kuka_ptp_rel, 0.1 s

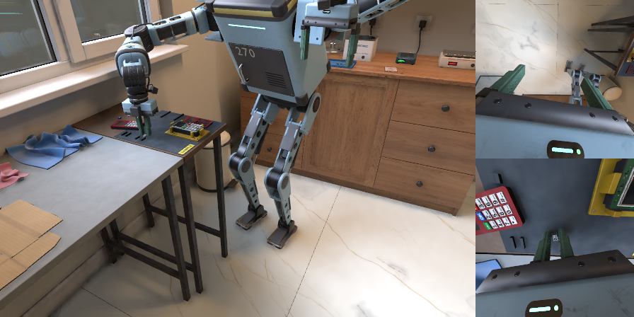R joints 106 34 -94 89 -100 79 27, 546 -182 780, 0 0 -100, -48 88 0, 17. L joints 32 117 13 117 122 -92 30, 366 415 1093, 0 0 -100, 0 -100 0, 110. Torso joints 386. Base. Camera 1106 766 1288, -64 -56 -52, -65 76 -3

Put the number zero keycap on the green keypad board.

R: PTP_REL {A1 -0.02, A2 -0.01, A3 0.00, A4 -0.08, A5 0.00, A6 -0.02, A7 -0.06}
